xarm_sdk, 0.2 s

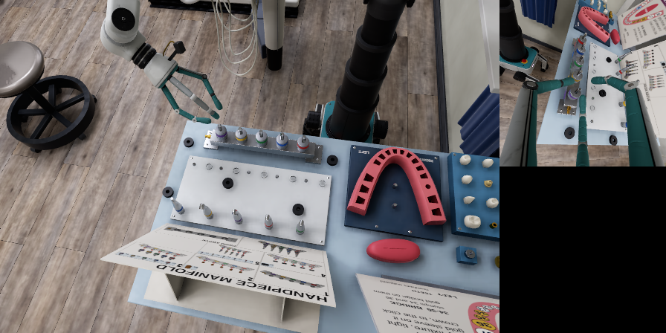R 416 -414 123, 20 75 -63, 97 -23 5, 39, tips 0 -26 199, 23 13 200, -22 13 199. Base. Camera 905 -147 868, -42 -17 -89, -22 97 -8
arm.set_servo_cartesian([416.0, -413.9, 123.3, 175.7, -50.6, 80.3])
arm.set_gripper_position(191)
arm.move_thumb(0.0, -25.9, 199.2)
arm.move_index(23.0, 13.3, 199.7)
arm.move_middle(-22.4, 12.8, 199.3)
base.move(0.0, 0.0, 0.0)

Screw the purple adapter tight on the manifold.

arm.set_servo_cartesian([417.5, -412.5, 124.1, 151.6, -34.0, 118.6])
arm.set_gripper_position(192)
arm.move_thumb(0.0, -25.4, 199.4)
arm.move_index(22.9, 13.3, 199.8)
arm.move_middle(-22.3, 12.7, 199.3)
base.move(0.1, 0.1, 0.0)
